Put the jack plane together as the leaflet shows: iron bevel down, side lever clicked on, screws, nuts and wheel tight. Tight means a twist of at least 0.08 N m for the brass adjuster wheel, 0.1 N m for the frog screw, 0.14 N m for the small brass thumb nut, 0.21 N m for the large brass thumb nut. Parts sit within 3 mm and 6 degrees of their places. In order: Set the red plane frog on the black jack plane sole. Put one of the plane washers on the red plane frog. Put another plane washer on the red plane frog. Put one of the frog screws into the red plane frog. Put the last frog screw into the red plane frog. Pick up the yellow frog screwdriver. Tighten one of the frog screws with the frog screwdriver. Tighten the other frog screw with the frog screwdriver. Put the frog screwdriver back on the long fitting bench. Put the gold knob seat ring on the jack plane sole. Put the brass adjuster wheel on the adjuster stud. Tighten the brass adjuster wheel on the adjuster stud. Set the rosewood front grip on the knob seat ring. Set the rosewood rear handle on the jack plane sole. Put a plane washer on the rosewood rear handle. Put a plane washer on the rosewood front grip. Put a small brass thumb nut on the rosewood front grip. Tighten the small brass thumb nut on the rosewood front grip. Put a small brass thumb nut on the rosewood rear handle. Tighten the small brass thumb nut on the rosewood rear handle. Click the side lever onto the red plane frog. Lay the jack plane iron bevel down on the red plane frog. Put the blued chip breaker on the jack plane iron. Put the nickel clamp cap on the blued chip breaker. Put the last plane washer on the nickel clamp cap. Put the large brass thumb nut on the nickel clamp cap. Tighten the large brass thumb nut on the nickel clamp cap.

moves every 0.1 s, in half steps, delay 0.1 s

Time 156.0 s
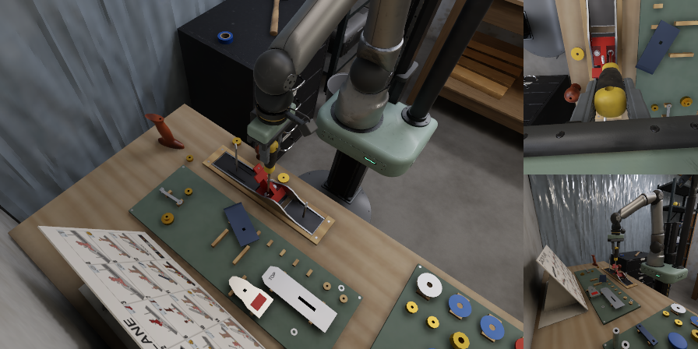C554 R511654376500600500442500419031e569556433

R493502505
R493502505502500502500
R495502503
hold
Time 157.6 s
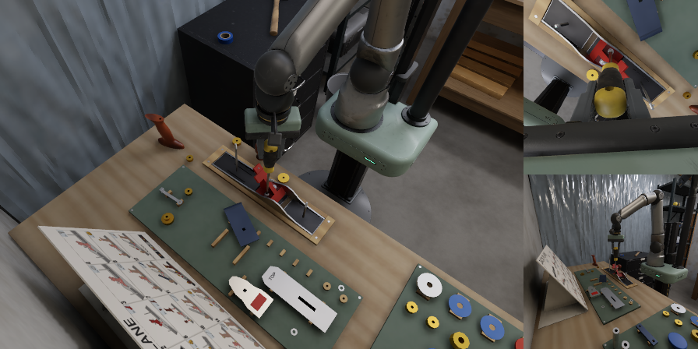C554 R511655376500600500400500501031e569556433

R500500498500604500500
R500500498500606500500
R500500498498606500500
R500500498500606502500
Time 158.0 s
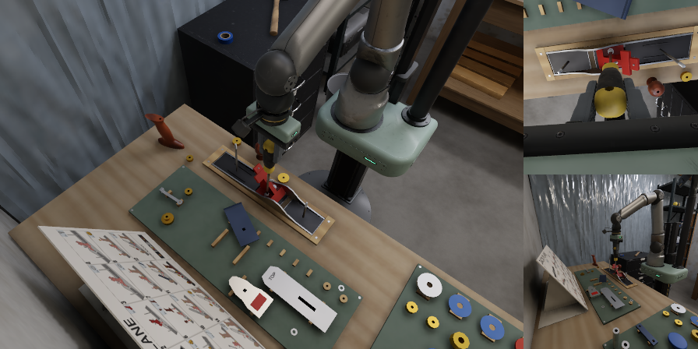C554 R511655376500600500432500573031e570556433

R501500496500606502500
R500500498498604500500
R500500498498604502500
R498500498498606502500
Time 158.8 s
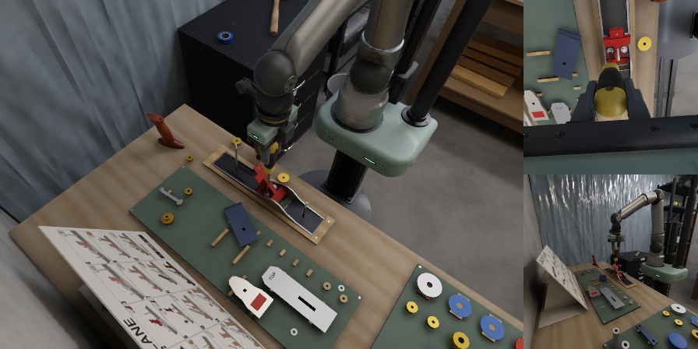C554 R511655375500600500565500576031e570556432

R502498502500412500500
R500500502502398500500
R500500502502396500500
R500500502500398500500
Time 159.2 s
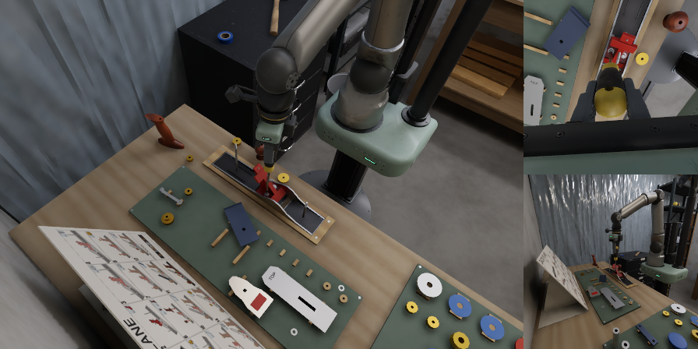C554 R511654376499600500515500599031e570556433

R500500502500398500500
R500500502500396500500
R500500502502396500500
R500500500502396500500
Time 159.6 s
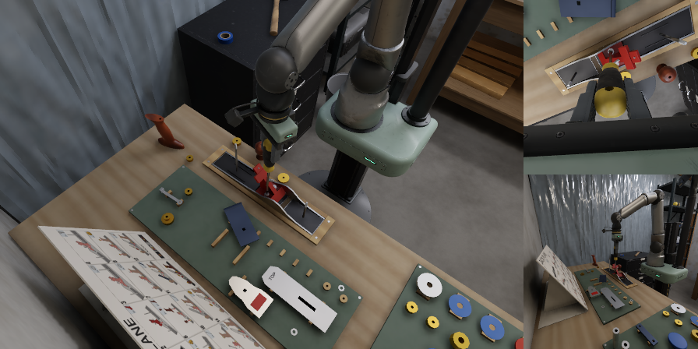C554 R511654376500600499440500580031e570556433

R498500500500396500500
R497500497500396500500
R498500498500398500500
R500500498500396500500
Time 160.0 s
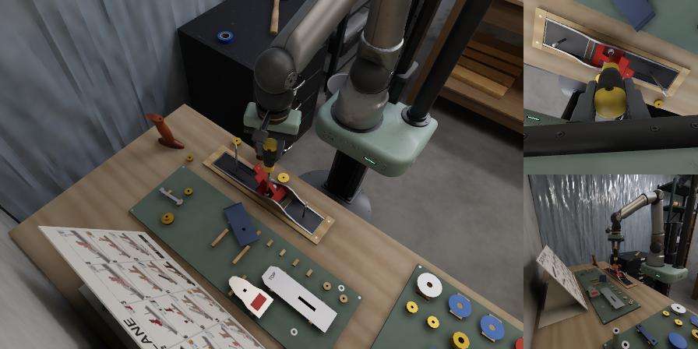C554 R511654376500600500401500512031e569556433

R500500498500396500500
R500500500500398500500
R500502500500404500500
R500504500500440502500
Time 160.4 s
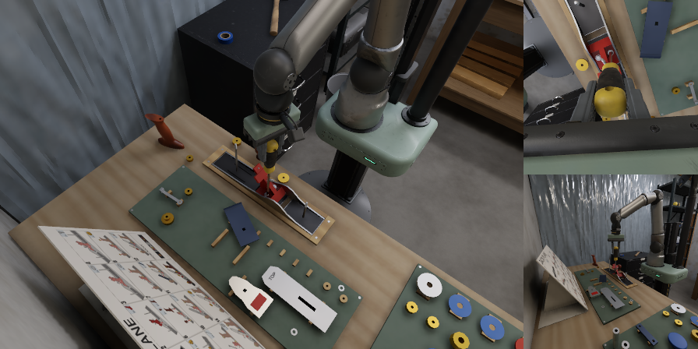C554 R511654376500600500422500437031e569556433

R500506500
R498502502500498500500
R495502505
R493502505
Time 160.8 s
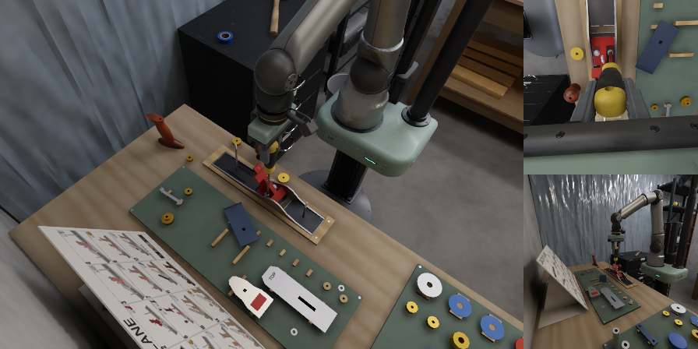C554 R511654376500600500442500419031e569556433

R493502505
R495502503
R495502503
R500504500
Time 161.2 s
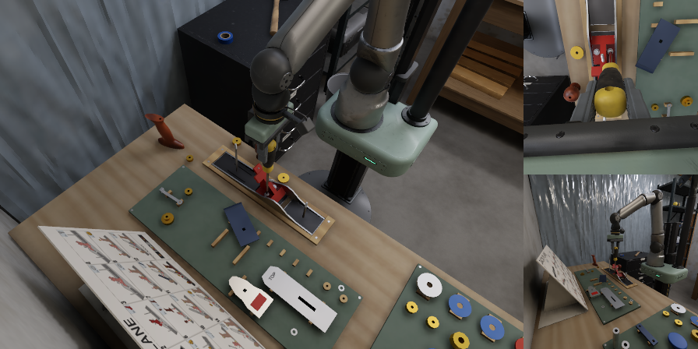C554 R510654377501600499442500419031e568556433

R505504497
R505504497
hold
hold
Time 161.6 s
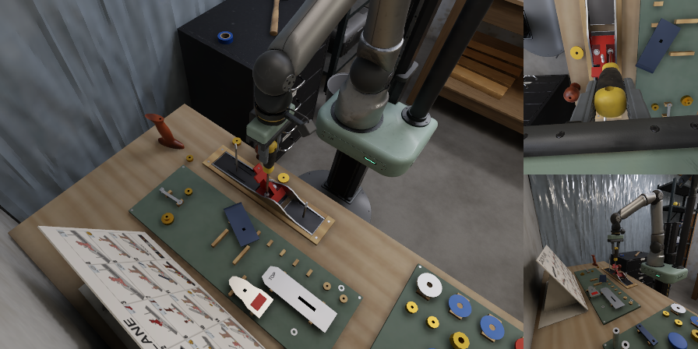C554 R510655376500600500442500419031e568556433

R502502500500544500500
R502500500500590500500
R502500500500604500500
R502500500498606500500
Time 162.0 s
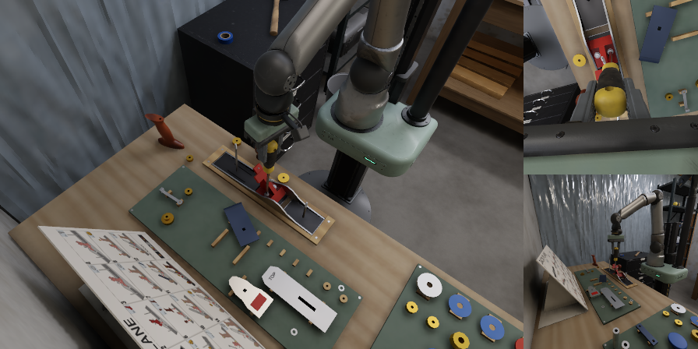C554 R510655376499600500418500443031e569556433

R502500500498606500500
R502500500498606500500
R500500498498606500500
R502500498500606500500
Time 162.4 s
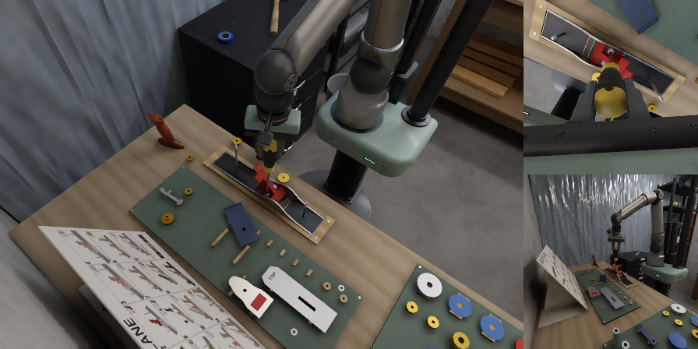C554 R511655377500600500402500521031e569556433

R500500498500606500500
R500500498498604500500
R500500498498604500500
R500500498498606500500
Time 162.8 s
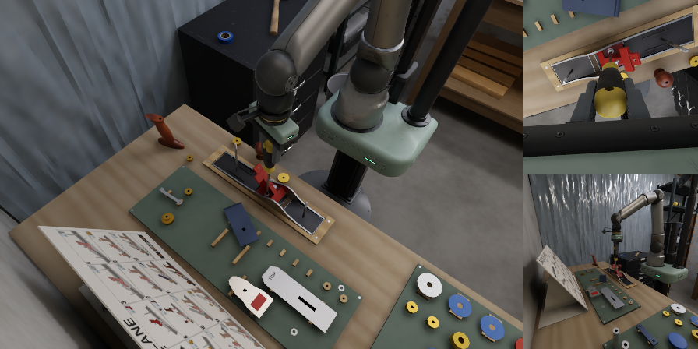C554 R511655376500600500448500585031e570556433

R500500498498606500500
R501500496500604502500
R499500496500604502500
R498500498498596500500e506502491
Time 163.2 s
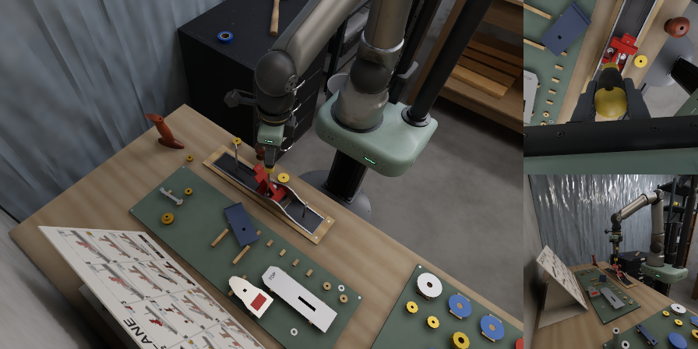C554 R511655376500600500526500596031e570556432

R498494500498554500500
R500490498500504502500
R500492502500452502500
R502498502500412500500
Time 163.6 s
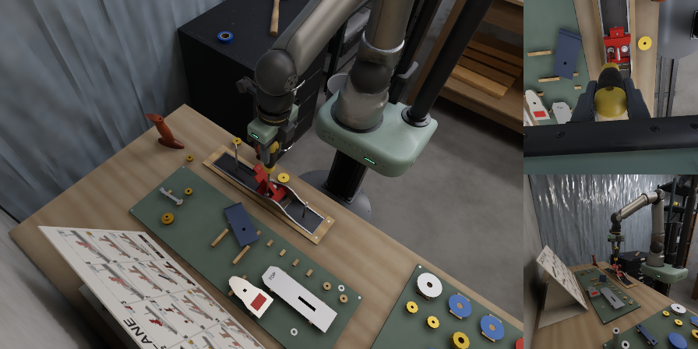C554 R511654375500600500563500578031e571556432

R502500502500398500500
R500500502500398500500
R500500502502398500500
R500500502502396500500
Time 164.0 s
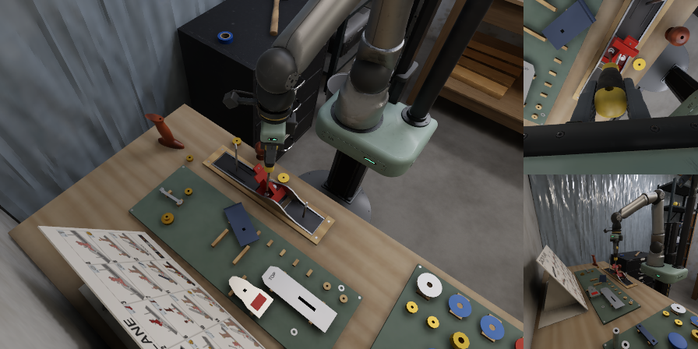C554 R511654376500600499495501600031e571556433

R500500502500396500500
R500500502500396500500
R498500502500398500500
R498500500500398500500
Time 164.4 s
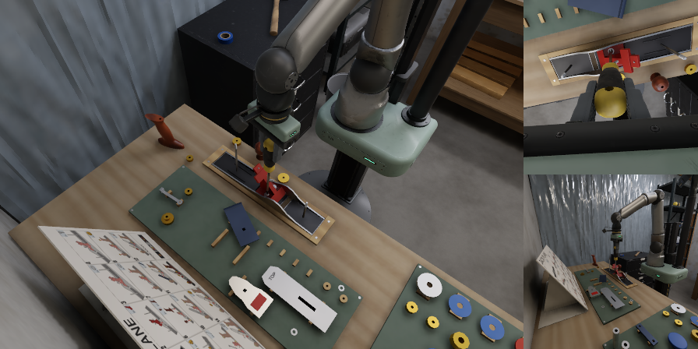C554 R511654376500600500425500566031e570556433

R498500498500396500500
R498500498500396500500
R498500498500396500500
R500500498500396502500
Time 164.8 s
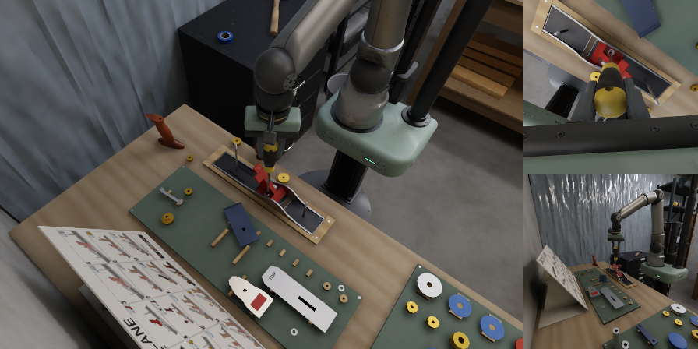C554 R511654376500600500400500492031e570556433

R500500500500398502500
R500500502500404500500
R500504500500440500500
R500506500500480500500
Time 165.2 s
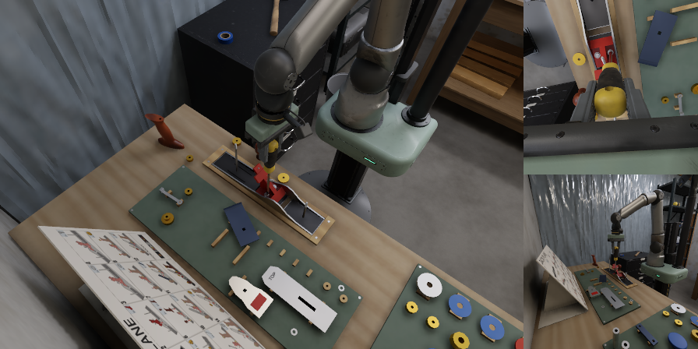C554 R511654376500600500435500424031e569556433

R498504502
R495502503
R493502505
R493502505
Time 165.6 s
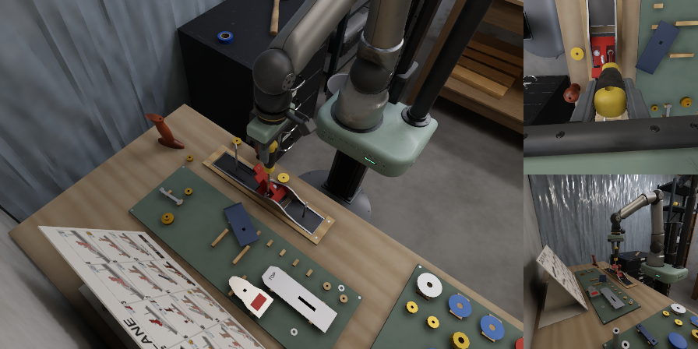C554 R510655376501600499442500418031e569556433

R493502505
hold
R500504500
R505506497
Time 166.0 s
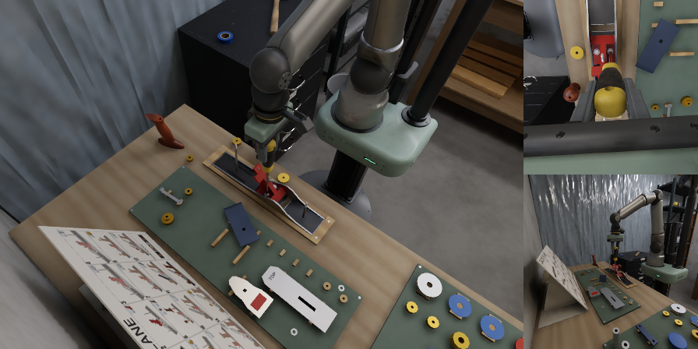C554 R509655377501600499442500419031e569557433

R505506497
hold
hold
R502502500500544500500
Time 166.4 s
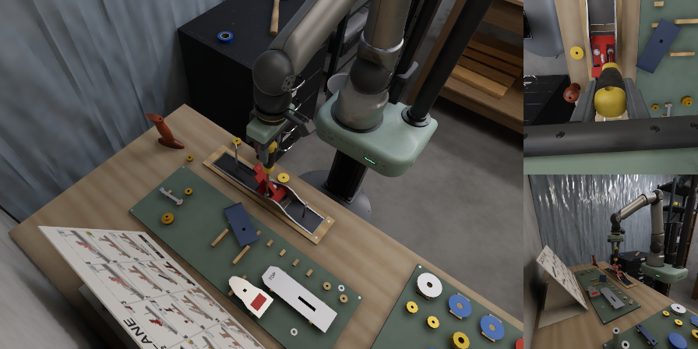C554 R510655376500600500442500419031e569557433

R502500500500590500500
R502500500500606500500
R502500500500606500500
R502500500500604500500
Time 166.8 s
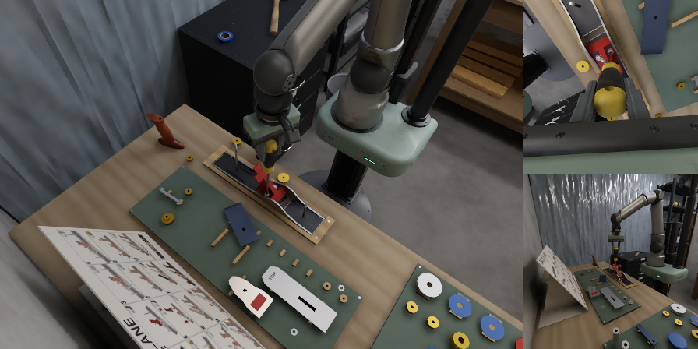C554 R510655377500600500408500461031e569557433

R502500500500606500500
R502500498500606500500
R502500498500606500500
R500500498498606500500
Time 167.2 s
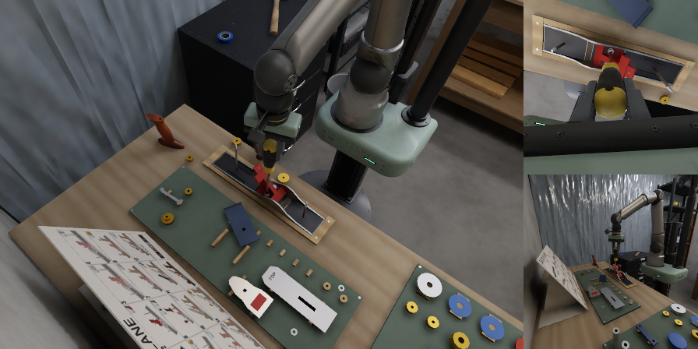C554 R511655376500600500408500540031e570556433

R500500498498604500500
R502500498500604500500
R500500498500606500500
R500500498500606500500
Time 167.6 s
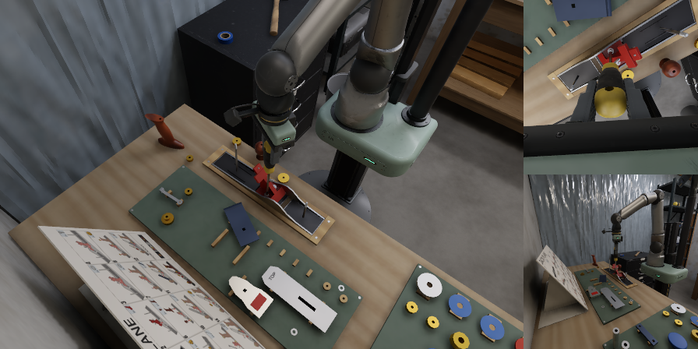C554 R511655376500600500466500594031e570556432

R501500496500604500500
R498500498500604500500
R498500498500596500500
R500494500498554502500
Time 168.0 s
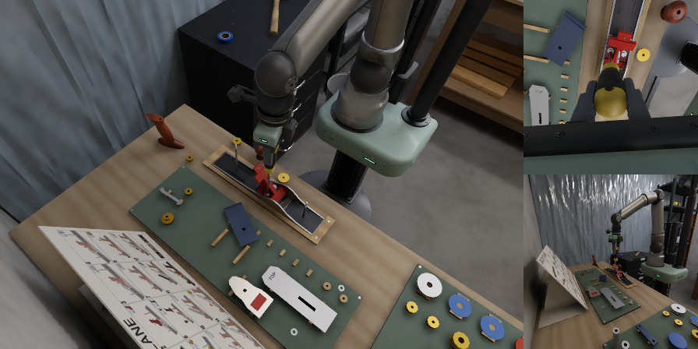C554 R511655376500600500545500589031e570557431

R500490500498504502500
R502492500500452500500
R500498500502414500500
R499500504502398500500
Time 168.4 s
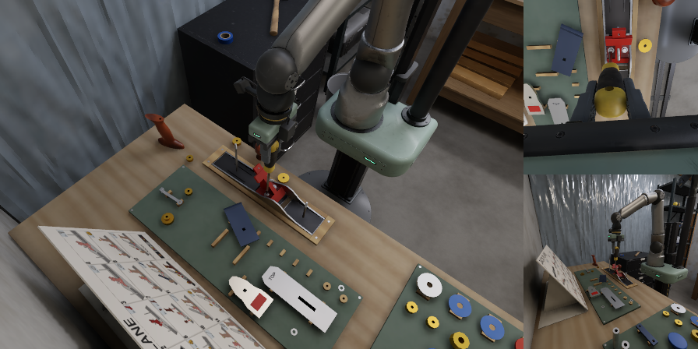C554 R511654375500600499551500586031e571556432

R501500504500396500500
R502500502500398500500
R500500502500398500500
R498500502500396500500
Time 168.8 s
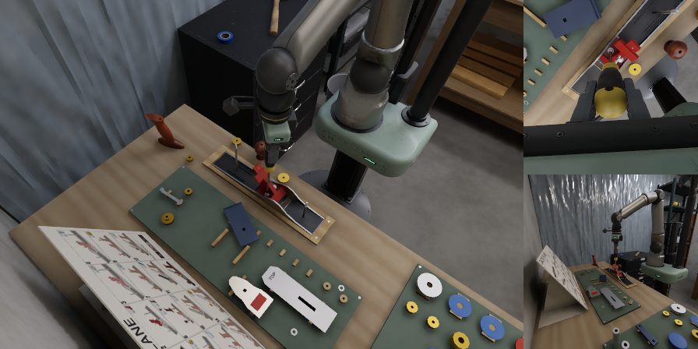C554 R511654376500600500475500597031e571556433

R498500502500396500500
R498500500500396500500
R498500500500398500500
R498500500500398500500
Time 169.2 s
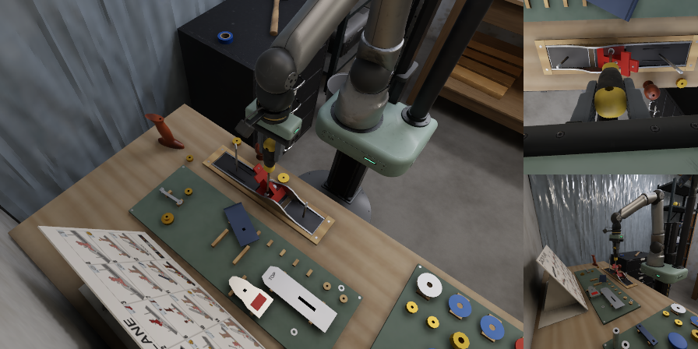C554 R511654376500600500413500549031e570556433

R498500498500396502500
R498500498500396502500
R500500498502396500500
R500500500502396500500
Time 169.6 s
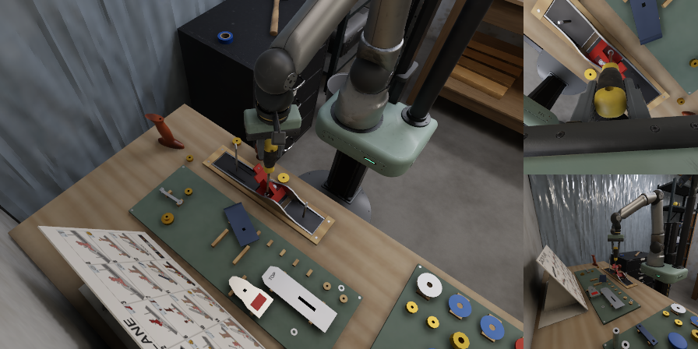C554 R511654376500600499404500472031e569556433

R500502500500404500500
R500502500500442500500
R500504500500480500500
R498504502
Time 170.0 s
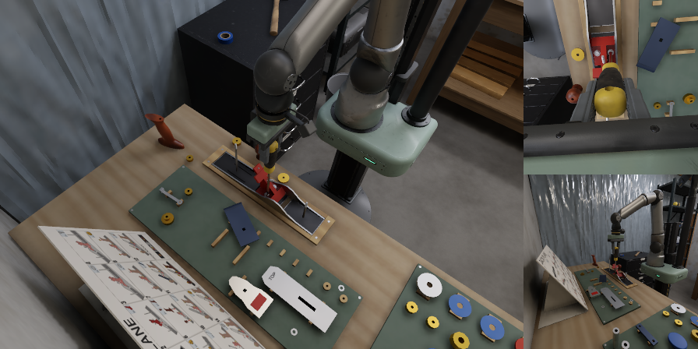C554 R511654376500600500440500420031e569557433

R495502505
R493502505
R493502505
R493502505
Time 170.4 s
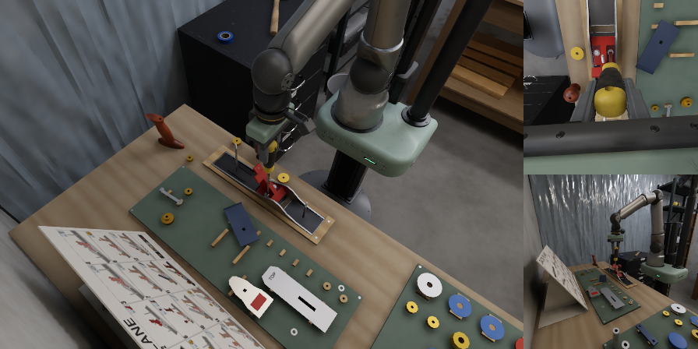C554 R510655376501600499442500418031e569557433

hold
R500504500
R505506497
R505506497
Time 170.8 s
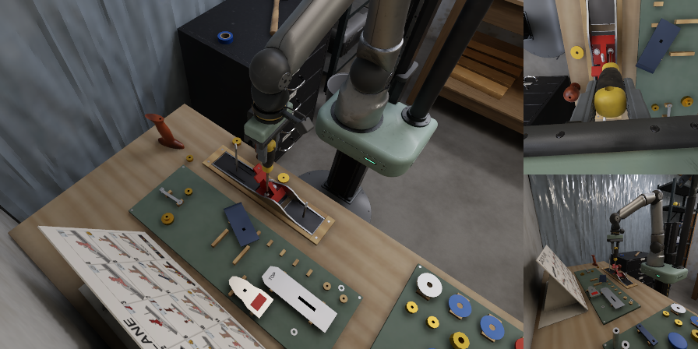C554 R510655377501600499442500419031e568557433

hold
hold
R500502500500542500500
R502502500500582500500
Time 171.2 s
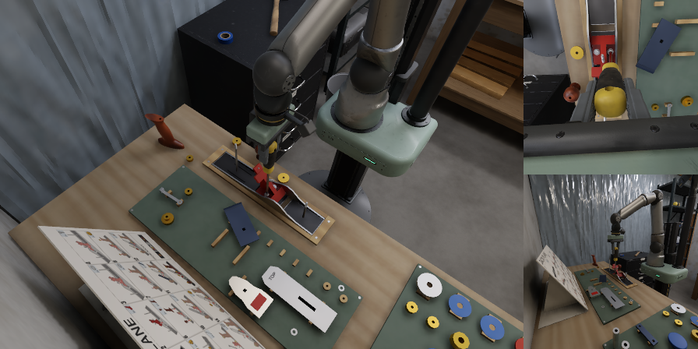C554 R510655376500600500442500419031e569557433

R502502500500596500500
R502502502498598500500
R502502500498598500500
R502502498500598500500
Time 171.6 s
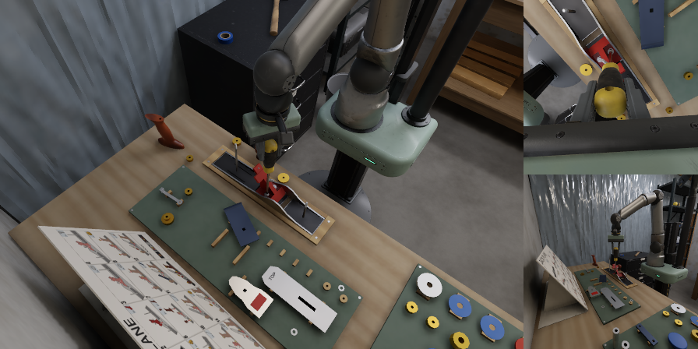C554 R510655377500600500404500474031e569556433

R502502498500596500500
R502502498500596500500
R502502498500598500500
R500502498500598500500
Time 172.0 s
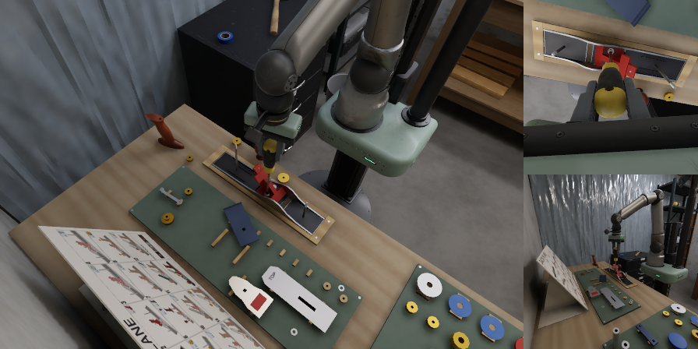C554 R511655377500600500411500546031e570556433

R500502498498598500500
R500502498500598500500
R500502498500598500500
R500502498500590500500
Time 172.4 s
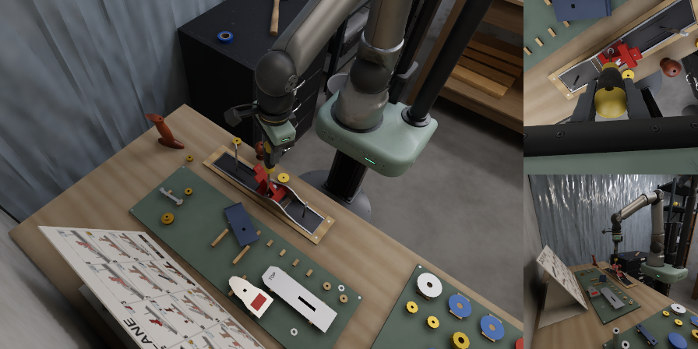C554 R511655376500600500466500594031e570556432

R500502498500556502500
hold
hold
R498502500500500500500
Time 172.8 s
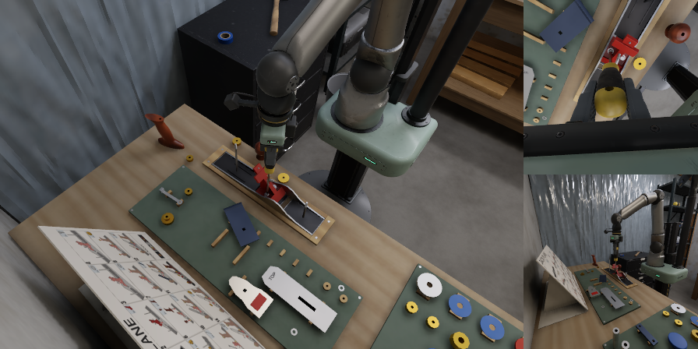C554 R512655376500600500509500600031e570556432

hold
R500502500500506500500
R500502500500530500500
R500502498500556500500
